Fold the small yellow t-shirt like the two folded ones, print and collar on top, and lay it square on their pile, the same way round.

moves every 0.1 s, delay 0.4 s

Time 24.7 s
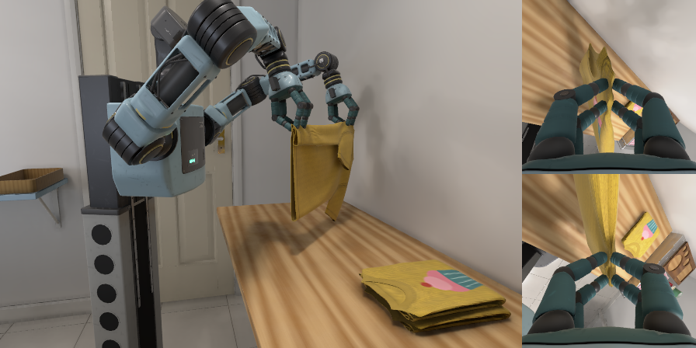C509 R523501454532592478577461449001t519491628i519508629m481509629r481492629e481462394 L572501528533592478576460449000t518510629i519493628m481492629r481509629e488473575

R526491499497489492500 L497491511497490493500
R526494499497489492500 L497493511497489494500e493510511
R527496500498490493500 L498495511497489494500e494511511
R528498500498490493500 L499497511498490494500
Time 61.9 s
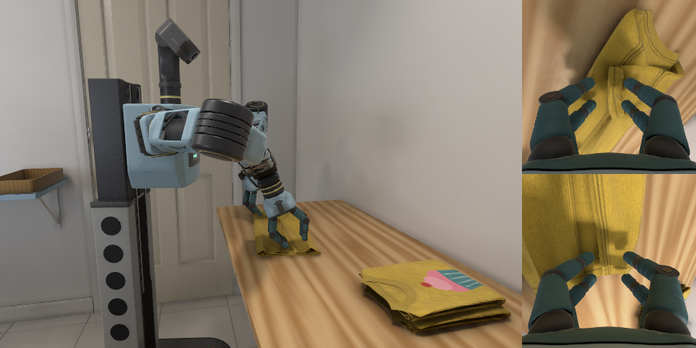C509 R521578458538593502592462505039t518472631i519527631m481527631r481473631e482504386 L500576526522596517577472557039t518528631i519472631m481473631r481527631e494494586

R509459501499500515500 L507460506495517511500e481490520
R508459502500500513500 L507461506496517510500e484490515
R507463501500500511500 L506464505497516509500
R504476501500500507500 L503476503498512506500
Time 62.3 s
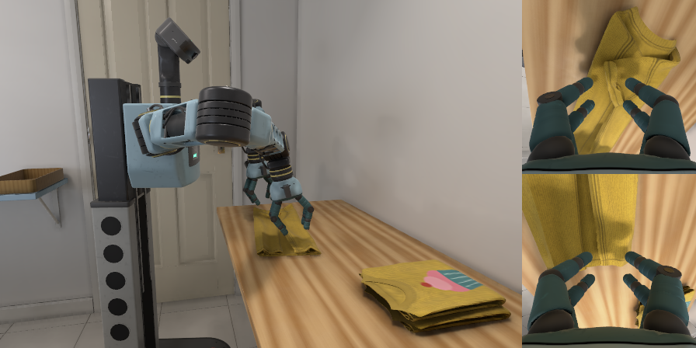C509 R522566458519598501598481505043t518470631i519529631m481529631r481471631e483497388 L501564527511599505590488541042t518529631i519471631m481470631r481529631e487491597

R502488500 L501488501
R500497500
hold
hold
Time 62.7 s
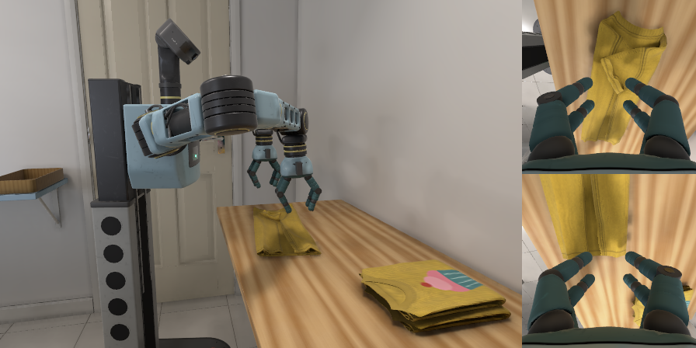C509 R524554458506600501600494505043t518470631i519529631m481529631r481470631e485493391 L503552528500600500597500524042t518529631i519471631m481470631r481530631e482488601

hold
L514510500500493500500i500501500
L526520500500486500500t500494499i500509499m500509499r500492499
L528530503500481500500t500495500i500505500m500505500r500496500
L520534506500480499500t500495500i500505500m500505500r500496500
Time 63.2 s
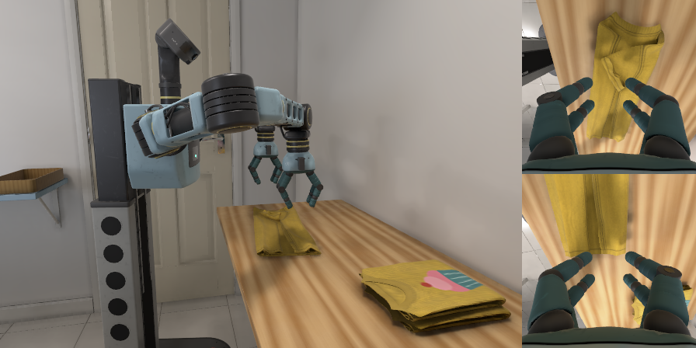C509 R525553458505600501600495505043t518470631i519529631m481529631r481470631e485493391 L503551528500600500598500522042t518529631i519471631m481470631r481530631e482488601

L512534508500480499500t500496500i500503500m500504500r500496500
L508533508500480499500t500495500i500505500m500504500
L506530507500483499500t500495500m500504500r500496500
L505528505500486499500t500495500i500505500m500504500r500496500
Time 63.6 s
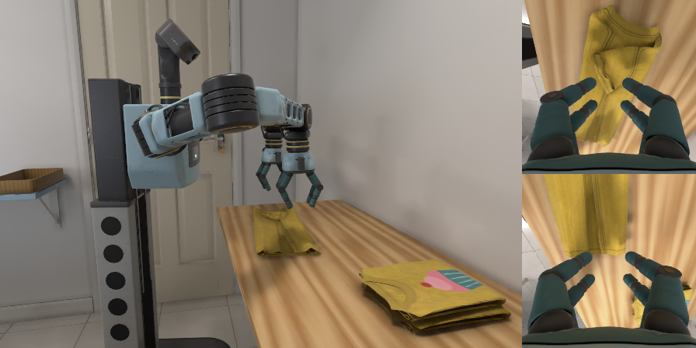C509 R525553458505600501600495505043t518470631i519529631m481529631r481470631e485493391 L512560529499600500592501540032t518525631i519476631m481476631r481525630e485491599

L503524503500490500500t500496500i500504500m500504500
L500520501500492500500t500495500i500504500m500504500r500496500e504505496
L498516500t500496500i500504500m500504500
L497512499t500496500i500504500m500504500r500497500
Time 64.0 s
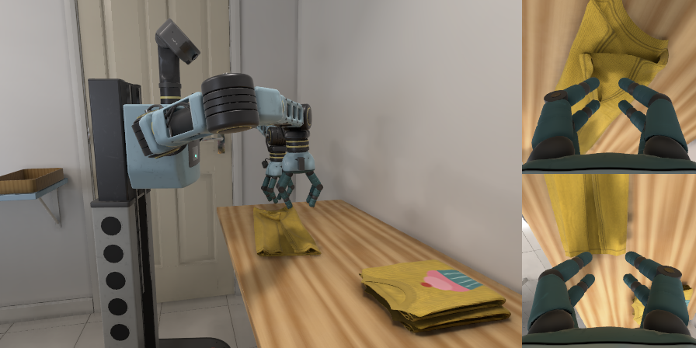C509 R524553458505600501600495505043t518470631i519529631m481529631r481470631e485493391 L514570531500600500582500557023t518520631i519480631m481479631r481522630e486495600

L495508498t500497500i500504500m500504500r500497500
L494504496m500499500r500497500
L491501493r500497500
L488500491r500497500
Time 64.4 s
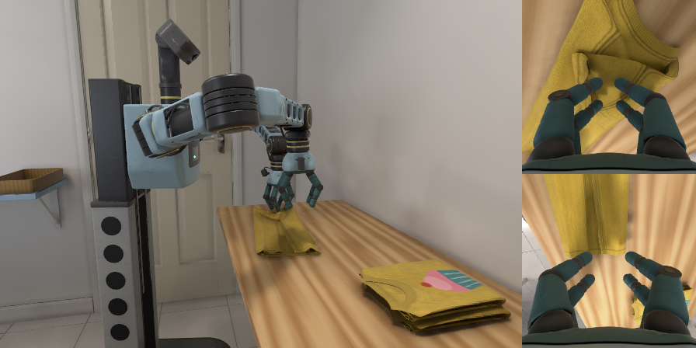C509 R525553458505600501600495505043t518470631i519529631m481529631r481470631e485493391 L515578531500600500577500564012t518514631i519485631m481484631r481518630e487498599

L487500489t500498499i500504499m500504499
L486500489t500493497i500511496m500512496r500491497
L486500489t500500501i500500501m500504500r500498500
L486500489t500498500i500504499m500503499r500496499
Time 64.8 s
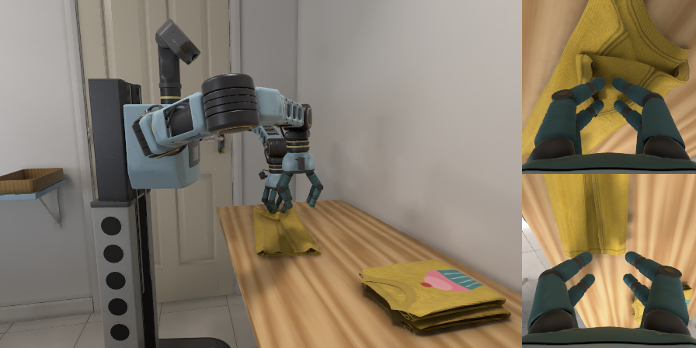C509 R525553458505600500600495505043t518470631i519529631m481529631r481470631e485493391 L513579530500600500577500564008t518512631i519488631m481484631r481515630e488498598

L486501489t500504502i500495502m500497502r500502502
L486502489
L487502490
L488502491t500501500
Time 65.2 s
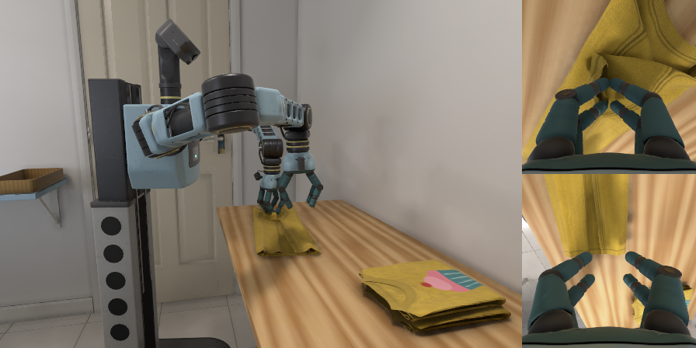C509 R525553458505600501600495505043t518470631i519529631m481529631r481470631e485493391 L508579526500600500577500564001t518509630i519492630m481491629r481510629e489498596

L490502493
L491502494
L494500496
L496496497t500501500i500498500m500499500r500502500
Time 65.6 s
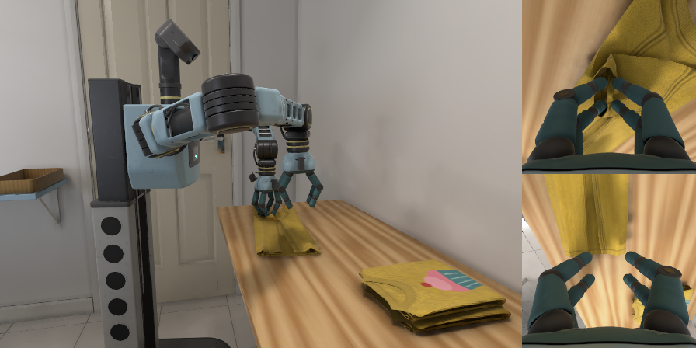C509 R525553458505600501600495505043t518470631i519529631m481529631r481470631e485493391 L503580522500600500577500564007t518512631i519489631m481488631r481512631e492499593

L497489499
L498481500t500504500i500496500m500496500r500504500
L500471501
L502463503t500506500i500495500m500494500r500505500
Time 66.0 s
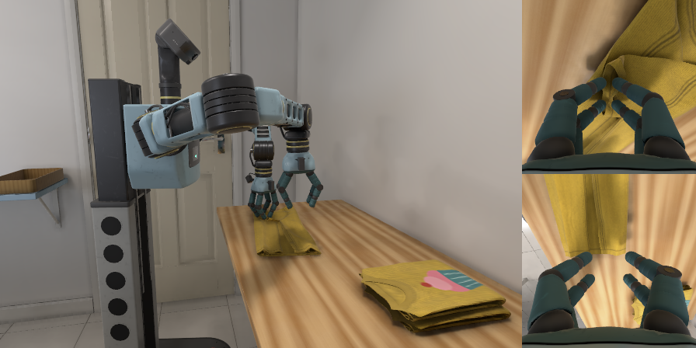C509 R525553458505600501600495505043t518470631i519529631m481529631r481470631e485493391 L501580520500600500577500564007t518512631i519488631m481488631r481512631e492499591

L506456505t500504500i500496500
L508453508t500505500i500494500m500494500r500506500e488479510
L510453509
L509458509
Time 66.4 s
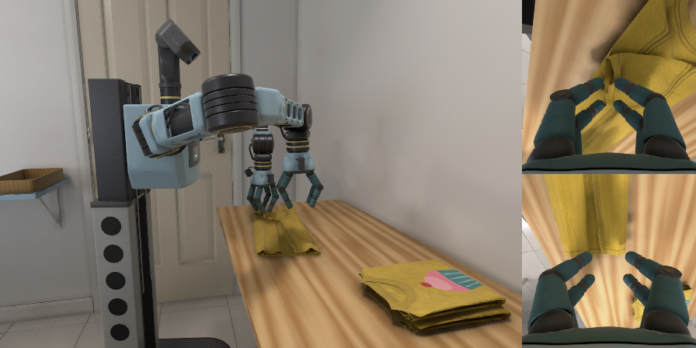C509 R525553458505600501600495505043t518470631i519529631m481529631r481470631e485493391 L501571520500600500577500564015t518516631i519484631m481484631r481516631e491495593

L506471506
hold
hold
hold
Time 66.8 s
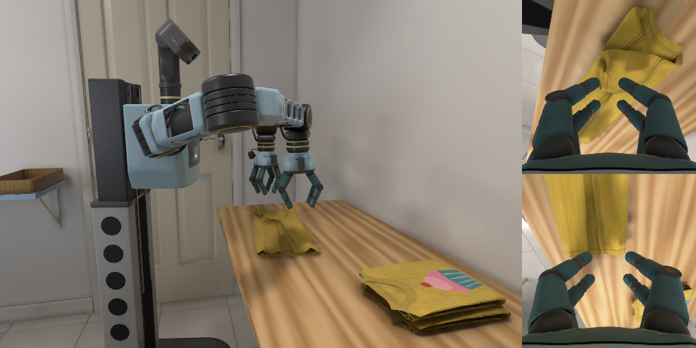C509 R525553458505600501600495505043t518470631i519529631m481529631r481470631e485493391 L504557522500600499577500564025t518521631i519480631m481479631r481521631e488490596

hold
R499499499
R498499496500501500500 B500502502
R498499492e495498496 B500504505
R497500488500502500500 B500505508
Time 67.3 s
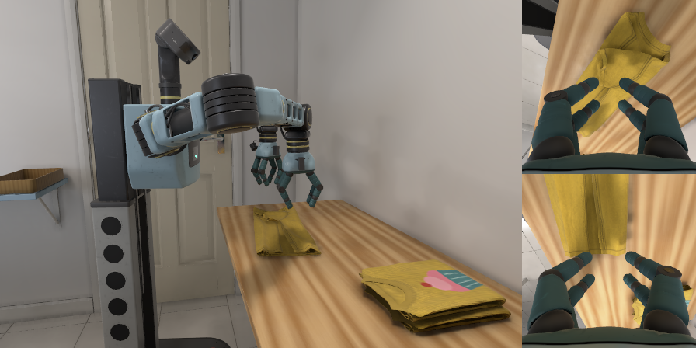C509 R525553458505600501600495505043t518470631i519529631m481529631r481470631e485493391 L505552524500600500577500564026t518521631i519479631m481478631r481522631e486487597

R496499484499503500500 B499507511
R495500479499503500500 B499509514
R495499476500504500500 B499510516
R494499473500504500500 B499511517
R495499469500505500500 B499513519
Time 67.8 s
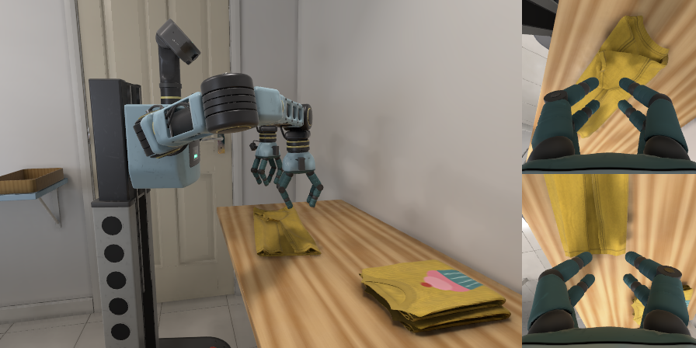C509 R525553458505600501600495505043t518470631i519529631m481529631r481470631e484493392 L505552527500600500576500565026t518521631i519479631m481478631r481522631e483487600

R493500466499505500500 B499514520
R493499465499505500500 B499515522
R492499463499505500500 B499515523
R493499461500505500500 B499516524
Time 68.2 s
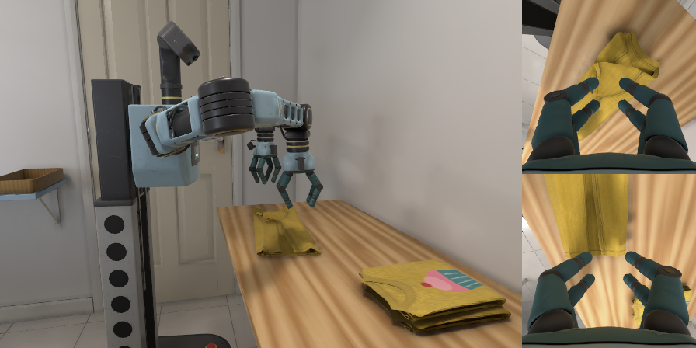C509 R525553459505600501600495505043t518470631i519529631m481529631r481470631e482495393 L503552535500600500573500569026t518521631i519479631m481478631r481522631e477487608

R493500460499506500500 B499516524
R492500461499506500500 B499516524
R492500462499506500500 B499515523
R492499462500506500500 B499515522
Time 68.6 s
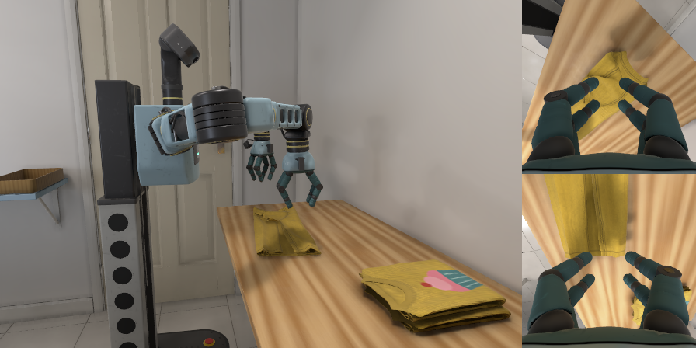C509 R525553459505600501600495506043t518470631i519529631m481529631r481470631e478500396 L499552547500600500568500573026t518521631i519479631m481478631r481522631e469487619

R493500463500505501500 B499514521
R493500466499505500500 B499513521
R494500468499505500500 B499512519
R494499471499504500500 B499512517
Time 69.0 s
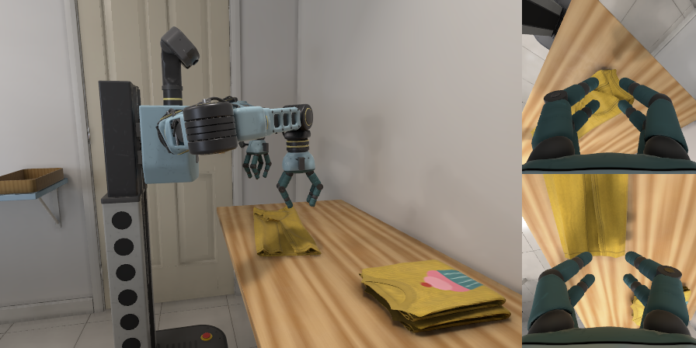C509 R525553460505600501600495506043t518470631i519529631m481529631r481470631e474504400 L495552558500600500563500577026t518521631i519479631m481478631r481522631e462487626

R495499475499504500500 B499510515
R495499479499503500500 B499508513
R496499483e489508498 B500507510
R497500486500502500500 B500505507
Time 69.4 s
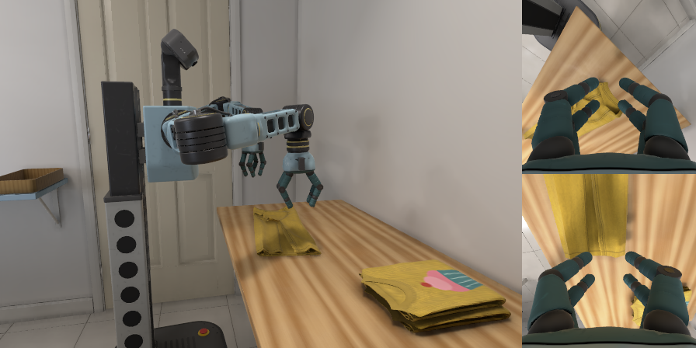C509 R525553459505600501600495505043t518470631i519529631m481529631r481470631e468509405 L490552569500600500558500581026t518521631i519479631m481478631r481522631e452487636

R498500492 B500503504
R499500496
hold
hold
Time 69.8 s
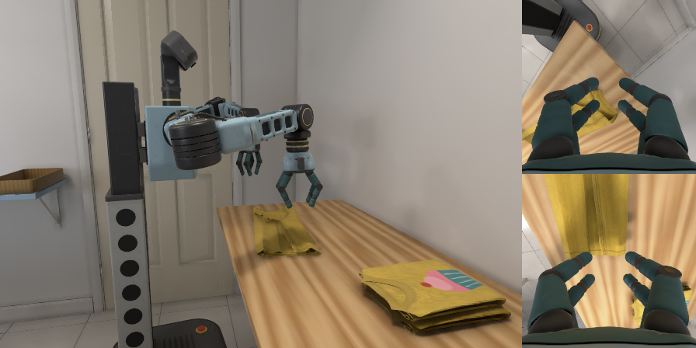C509 R524553459505600500600495506043t518470631i519529631m481529631r481470631e466511408 L487552574500600500555500583026t518521631i519479631m481478631r481522631e448487639

hold
hold
R497502500500507500500 L497498505t500501500i500499500m500499500r500501500
R496506499501515501500t500501500 L495497509t500502500i500498500m500498500r500502500
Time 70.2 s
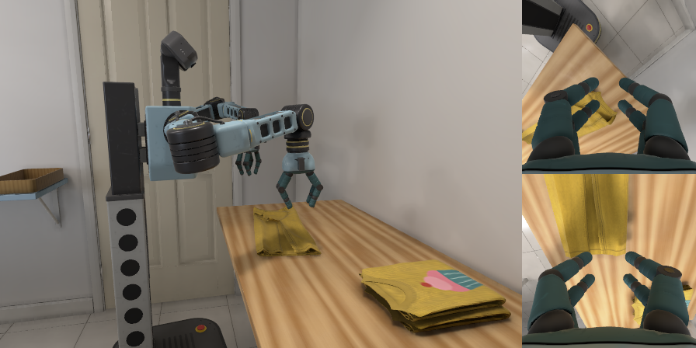C509 R525553458505600501600495505043t518470631i519529631m481529631r481470631e465512409 L487552576500600500555500584026t518521631i519479631m481478631r481522631e447487640

R496508498501520501500 L494496512
R496509498501521501500 L494496513t500502500i500498500m500498500r500502500
R496509498501521501500 L494496514
R495509497502521502500r500501500 L494495514t500502500i500498500m500498500r500502500
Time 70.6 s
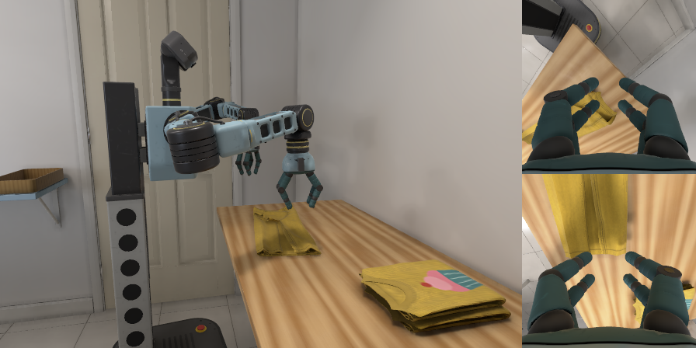C509 R524554458505600500600495501043t518470631i519529631m481529631r481470631e465512409 L487551576500600500555500584027t518521631i519478631m481478631r481522631e446487640

R495508497502521502500 L495495514m500499500
R495508497501522502500 L495495513t500502500i500498500m500498500r500502500
R496509498501522501500 L495496513500499500500
R496509498501521501500e496506500 L494496513t500502500i500498500m500498500r500502500
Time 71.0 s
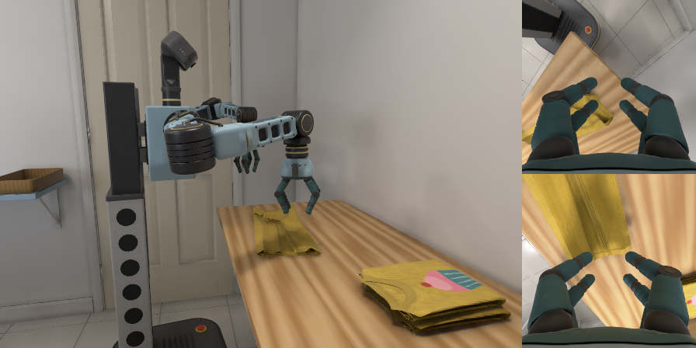C509 R523557457503600501597497475042t518471631i519529631m481529631r481470631e463513408 L485550581500600500555500584031t518524631i519476631m481476631r481524631e442488643

R495509498501521501500e494506499 L494496513
R495508498501521501500t500501500i500499500m500499500r500501500 L494496513t500502500i500498500m500498500
R495509497501521501500r500501500 L494496513
R496509497501521501500r500500501 L494495513i500498500m500498500r500502500
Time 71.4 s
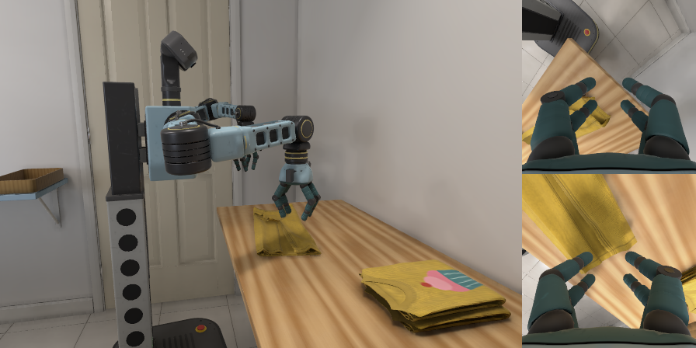C509 R522561456501600502585500448042t518471631i519529631m481529631r481471631e461514408 L483548586500600499554500584035t518526631i519474631m481474631r481526631e437489647

R495509497502521502500r500499500 L494495513t500501500
R495508498502521502500r500499500 L494496513t500502500i500498500m500498500r500502500
R495508498501521502500r500500499 L495496513
R496509498501521501500r500501500 L495496513t500502500i500498500m500498500r500502500
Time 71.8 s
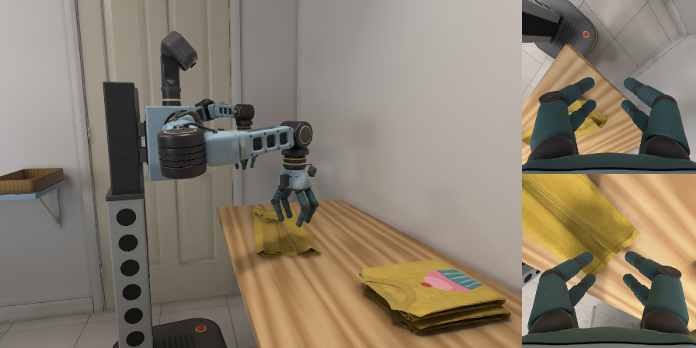C509 R521564455501600503571502430041t518471631i519529631m481529631r481472631e459515408 L482547590500600499554501584039t518528631i519473631m481473631r481527631e433489648

R496509497501521501500e494505500 L495495513
R496509497501521501500 L494495513501499500500t500502500i500498500m500498500r500502500
R495509497501521501500 L494496513t500501500
R495509498501522501500 L494496513t500502500i500498500m500498500r500502500
